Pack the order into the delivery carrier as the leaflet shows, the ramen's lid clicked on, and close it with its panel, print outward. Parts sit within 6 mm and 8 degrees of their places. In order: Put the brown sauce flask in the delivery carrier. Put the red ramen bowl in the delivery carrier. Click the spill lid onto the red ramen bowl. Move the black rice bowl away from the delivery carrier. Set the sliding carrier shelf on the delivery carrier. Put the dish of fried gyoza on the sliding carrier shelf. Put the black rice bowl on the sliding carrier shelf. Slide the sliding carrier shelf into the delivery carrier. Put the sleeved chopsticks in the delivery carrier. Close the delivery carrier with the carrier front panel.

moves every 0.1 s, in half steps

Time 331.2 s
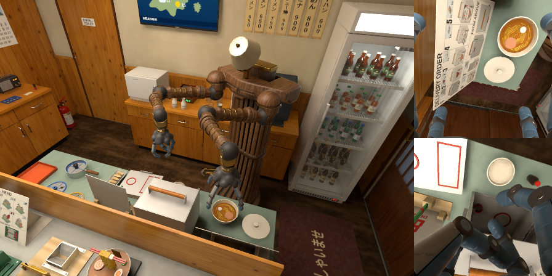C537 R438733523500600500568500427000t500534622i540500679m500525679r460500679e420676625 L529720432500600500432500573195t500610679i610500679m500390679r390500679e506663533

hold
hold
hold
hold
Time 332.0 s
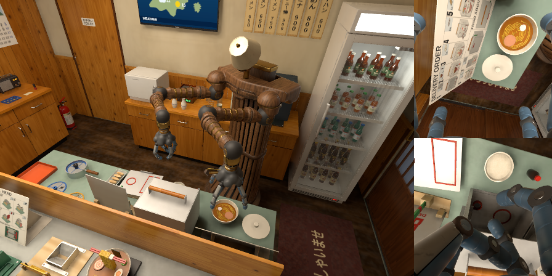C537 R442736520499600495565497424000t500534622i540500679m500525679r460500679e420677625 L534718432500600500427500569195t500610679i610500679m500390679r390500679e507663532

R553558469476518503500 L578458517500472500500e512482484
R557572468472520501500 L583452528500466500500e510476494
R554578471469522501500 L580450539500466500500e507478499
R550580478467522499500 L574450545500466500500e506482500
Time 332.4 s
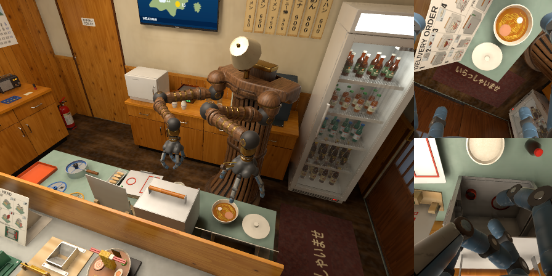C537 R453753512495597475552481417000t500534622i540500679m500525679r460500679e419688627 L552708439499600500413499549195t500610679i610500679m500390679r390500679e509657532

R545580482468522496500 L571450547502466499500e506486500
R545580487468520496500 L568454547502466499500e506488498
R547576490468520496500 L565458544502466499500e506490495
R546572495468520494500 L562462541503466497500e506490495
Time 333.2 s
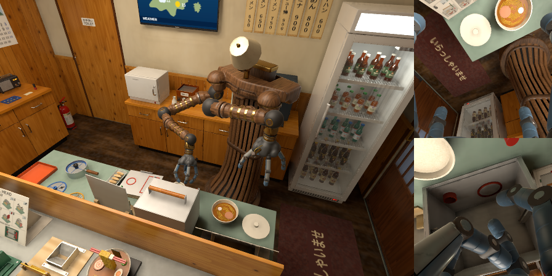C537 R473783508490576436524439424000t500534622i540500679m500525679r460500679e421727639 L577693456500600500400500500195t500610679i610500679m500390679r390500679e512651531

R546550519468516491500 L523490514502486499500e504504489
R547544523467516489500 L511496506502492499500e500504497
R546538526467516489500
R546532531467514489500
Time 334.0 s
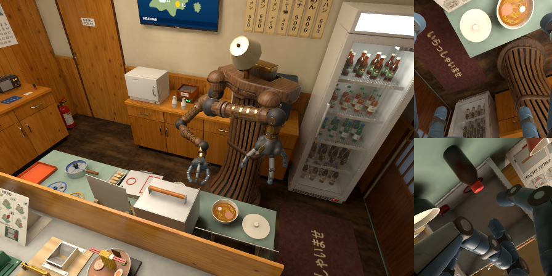C537 R492795520486541410497409459000t500534622i540500679m500525679r460500679e449774672 L579692457500600501400500494195t500610679i610500679m500390679r390500679e512651530

R526506520483504493500
R512502511
hold
hold
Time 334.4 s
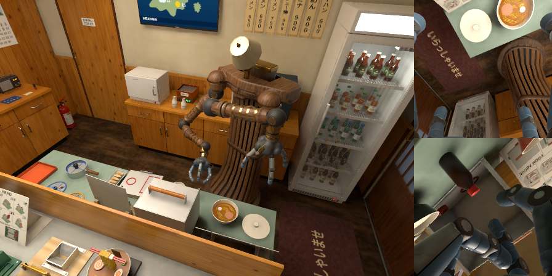C537 R494795522485537408494407463000t500534622i540500679m500525679r460500679e455779678 L579692457500600501400500494195t500610679i610500679m500390679r390500679e512651530

hold
hold
hold
L503498503
L504496505
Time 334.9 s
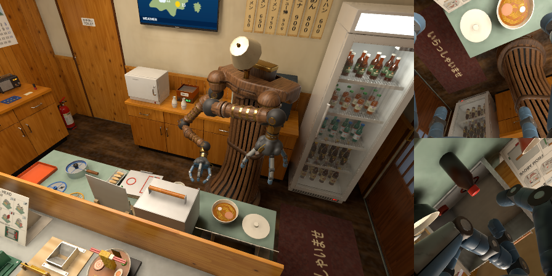C537 R494795522485537408494407463000t500534622i540500679m500525679r460500679e455778678 L579692457500600501400500495195t500610679i610500679m500390679r390500679e512651530

hold
hold
hold
R499510493
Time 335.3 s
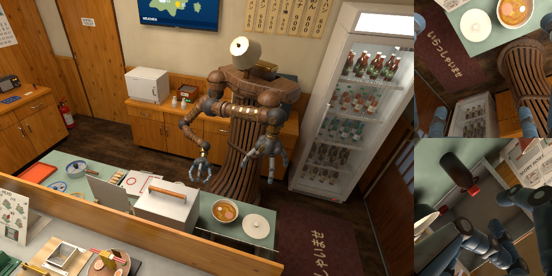C537 R494796522485537408494407463000t500534622i540500679m500525679r460500679e455778678 L579692457500600501400500495195t500610679i610500679m500390679r390500679e512651530

R495520483
R495532470499502498500
R494540463
R495536467500500500500
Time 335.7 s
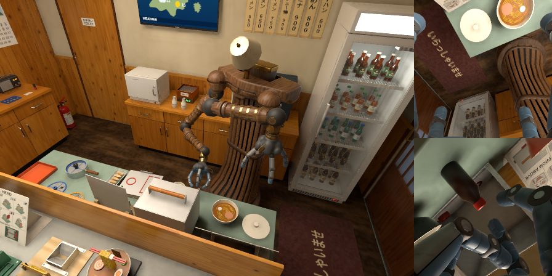C537 R493804515485537408493407463000t500534622i540500679m500525679r460500679e459782674 L579692457500600501400500495195t500610679i610500679m500390679r390500679e512651530

R497526479
R498516489
R499508493
hold
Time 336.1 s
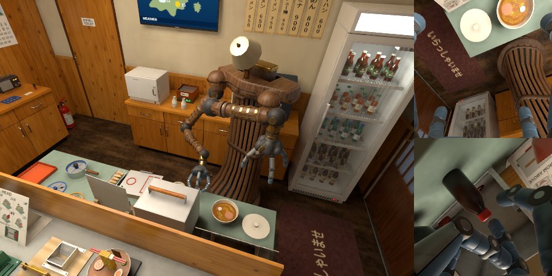C537 R492807512485537408494407463000t500534622i540500679m500525679r460500679e460783671 L580692457500600501400500495195t500610679i610500679m500390679r390500679e512651530

hold
hold
Ri493500501r507500501
hold
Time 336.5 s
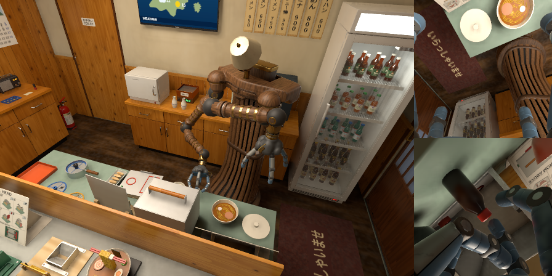C537 R492807512485537408494407463000t500534622i537500680m500525679r463500680e460783671 L580692457500600501400500495195t500610679i610500679m500390679r390500679e512651530

Ri493500501r507500501
Ri493500501r507500501
Ri493500501r507500501
Ri493500500r507500500
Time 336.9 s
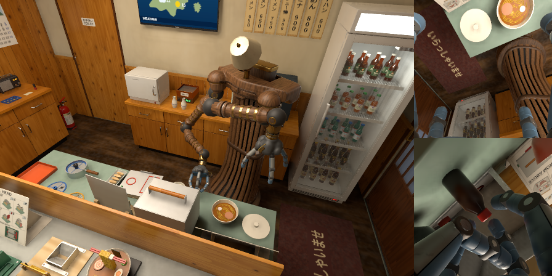C537 R492807512485537408494407463000t500534622i529500681m500525679r471500681e460783671 L580692457500600501400500495195t500610679i610500679m500390679r390500679e512651530

Ri493500500r507500500
Ri493500500r507500500
Ri493500500r507500500
Ri493500499r507500499
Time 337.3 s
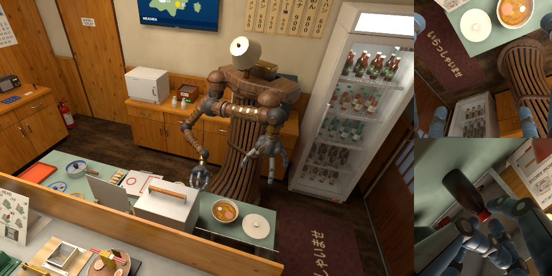C537 R492807512485537408494407463000t500534622i520500681m500525679r480500681e460783671 L580692457500600501400500495195t500610679i610500679m500390679r390500679e512651530

Ri493500499r507500499
Rt500500499i492500498r508500498
Ri493500499r507500499
R501494502i493500499r507500499
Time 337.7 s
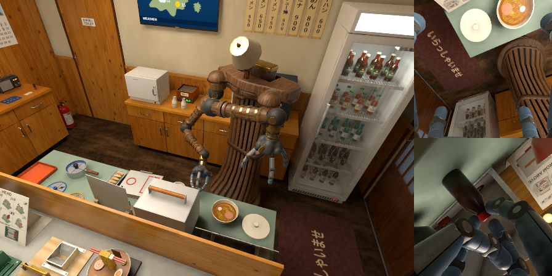C537 R492807512485537408494407463000t500534621i518500683m500525679r482500682e460783671 L580692457500600501400500495195t500610679i610500679m500390679r390500679e512651530

R501486502i491499498r509500498
R501462502t500500501i490500496r510500496
R501442502
R501446502r510500495
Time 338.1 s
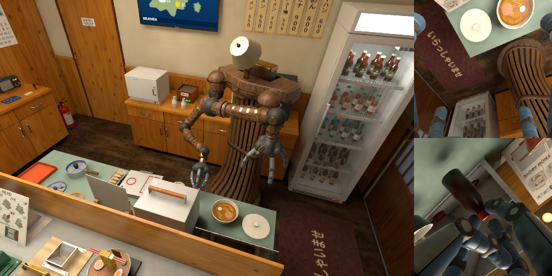C537 R492798512485537408494407463000t500534622i518499683m500525679r483500683e458781670 L579692457500600501400500495195t500610679i610500679m500390679r390500679e512651530

R500462503
R498478501
hold
hold
R501498502
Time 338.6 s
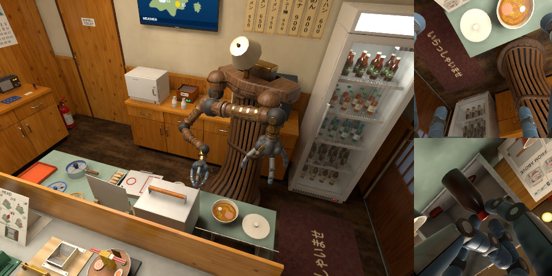C537 R492795512485538409494407463000t500534622i518499683m500525679r483500683e456780669 L579692457500600501400500495195t500610679i610500679m500390679r390500679e512651530

R500500500500502500500
R492506491500506500500
R482512479500514500500e524518476
R467516465500524500500
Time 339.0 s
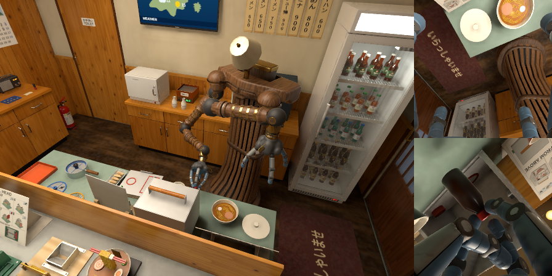C537 R489796509480538410491407463000t500534622i518499683m500525679r483500683e459782666 L580691457500600501400500495195t500610679i610500679m500390679r390500679e512651530

R458514455499532498500
R453504459500536497500
R454490469502538499500e569534439
R455476479500538500500e557522437
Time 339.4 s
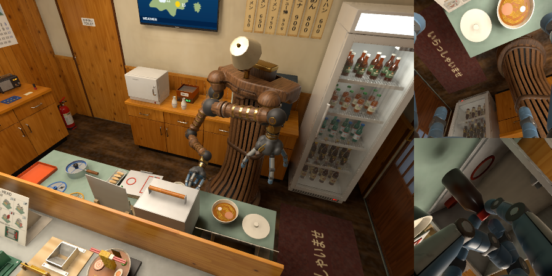C537 R479797500459539418481408466000t500534622i518499683m500525679r483499683e474791655 L580692457500600501400500495195t500610679i610500679m500390679r390500679e512651530

R455466489500538500500e545512436
R456460501499540498500e530502437
R457454508499540498500
R457456514500538500500
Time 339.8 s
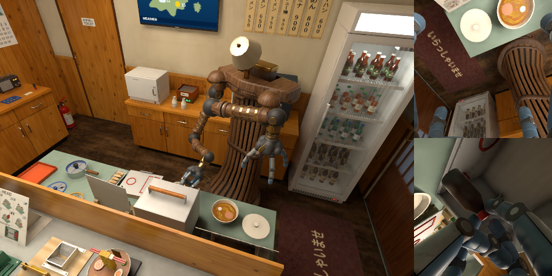C537 R468790500438540432470409472000t500534622i518499683m500525679r483499683e481792642 L580692457500600501400500495195t500610679i610500679m500390679r390500679e512651530

R455464518500538500500
R452486521499540498500
R452508518499538498500
R456526496498528501500e489480457
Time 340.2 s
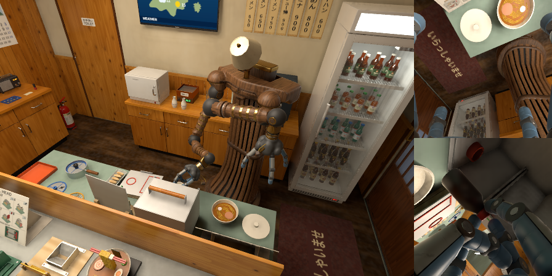C537 R457787504423542452462409482000t500534622i518499683m500525679r483499683e481789632 L580692457500600501400500495195t500610679i610500679m500390679r390500679e512651530

R464536468498516501500
R469534447500510500500
R476528439
R476516439500502500500
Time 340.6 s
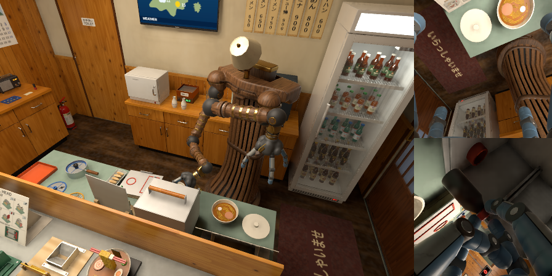C537 R450795493418541460461409485000t500534622i518499683m500525679r483499683e479783621 L580692457500600501400500495195t500610679i610500679m500390679r390500679e512651530

R474506443499502498500
R468500454499502498500e483464454
R464500465500502500500
R464500471500502500500
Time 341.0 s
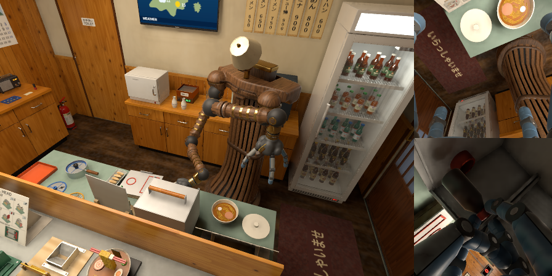C537 R442796482417541462461409487000t500534622i518499683m500525679r483499683e476776610 L580692457500600501400500495195t500610679i610500679m500390679r390500679e512650530

R463500473
R462498472499502498500
R466500474
R473498481
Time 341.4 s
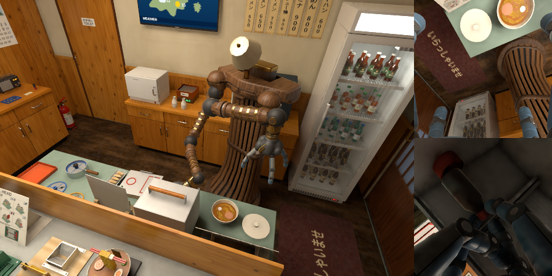C537 R434797476416541464461409488000t500534622i518499683m500525679r483499683e475771604 L580692457500600501400500495195t500610679i610500679m500390679r390500679e512650530

R482498489500500500500
R492496497
hold
R500498503
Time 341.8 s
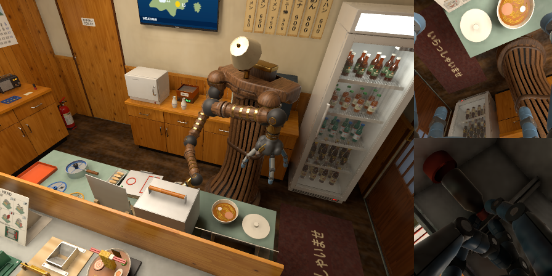C537 R432797474416541465461409488000t500534622i518499683m500525679r483499683e475770602 L580692457500600501400500495195t500610679i610500679m500390679r390500679e512650530

hold
R500498503499500498500
R498496501497500497500
R498498501497500497500
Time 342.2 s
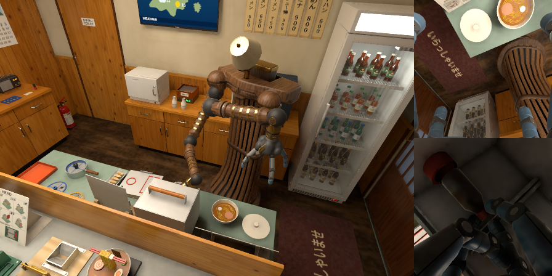C537 R432797474417542464460409488000t500534622i518499683m500525679r483499683e475770602 L580692457500600501400500495195t500610679i610500679m500390679r390500679e512650530

R500500500
R501506502499500498500
R500512503
R501520504e497498497
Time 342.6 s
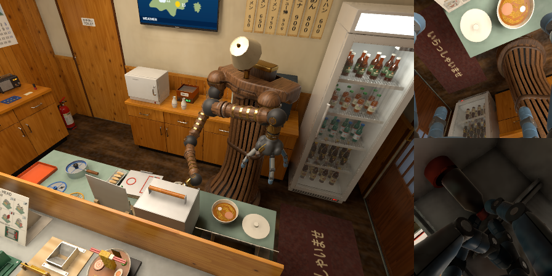C537 R432799473417543464458410489000t500534622i518499683m500525679r483499683e475770602 L580692457500600501400500495195t500610679i610500679m500390679r390500679e512650530

R501520504e499496496
R498524504
R500522503
R500518503t500500499
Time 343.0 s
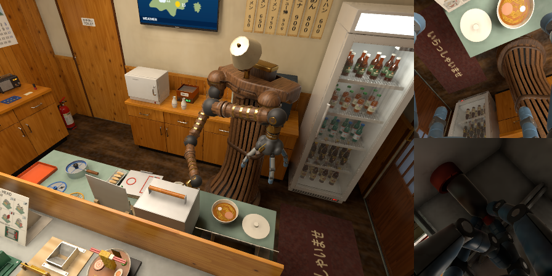C537 R432802473417542464459409490000t500534622i517504683m500527680r483504683e475770602 L580692457500600501400500495195t500610679i610500679m500390679r390500679e512650530

Ri491495496m500495498r509495496
Ri491494496m500492497r509494496
Rm500489496r509493496
Rm500487495
Ri491495496m500486495r509495496
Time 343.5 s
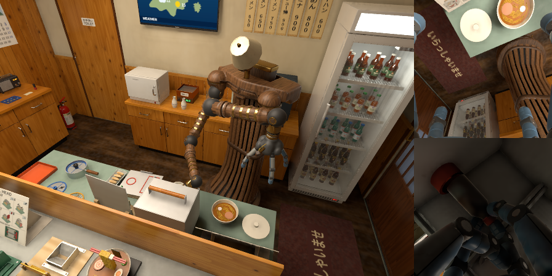C537 R432802473416541463460409490000t500534621i517505683m500527680r483505683e476770602 L580692457500600501400500495195t500610679i610500679m500390679r390500679e512651530

R500512503
R498508501
R498502501
R498496504
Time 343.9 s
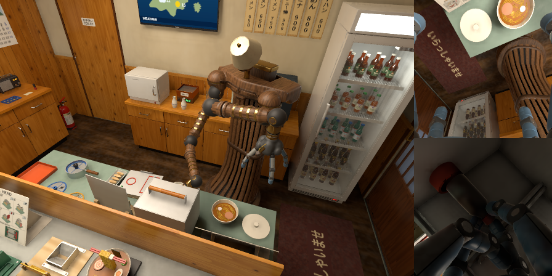C537 R432801473417541464459409490000t500534621i517502683m500525679r483503683e475770602 L580692457500600501400500495195t500610679i610500679m500390679r390500679e512651530

R498494504
R500494503
R500496503m500504500
Rt500500501i491501496m500508501r509501496
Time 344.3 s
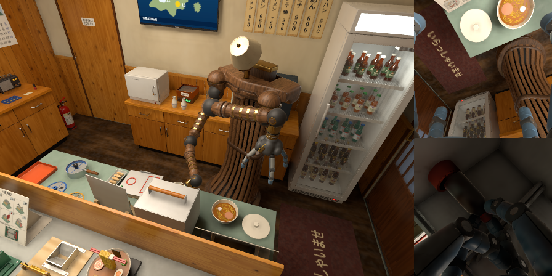C537 R432801473417542464459410489000t500534621i517499683m500522678r483499683e475770602 L580692457500600501400500495195t500610679i610500679m500390679r390500679e512650530

Ri491502496m500509501
Ri491501496m500504501
Rm500498500
Rt500500499i491500496m500496500
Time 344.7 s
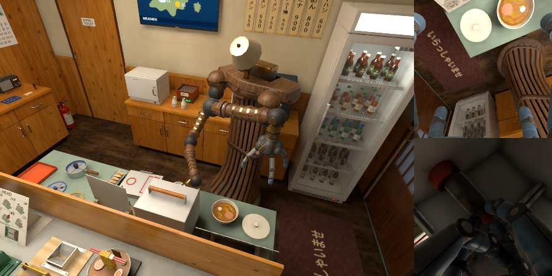C537 R432801473417543464458410489000t500534622i517500683m500529679r483500683e475770602 L580692457500600501400500495195t500610679i610500679m500390679r390500679e512650530

hold
R498496504
hold
hold
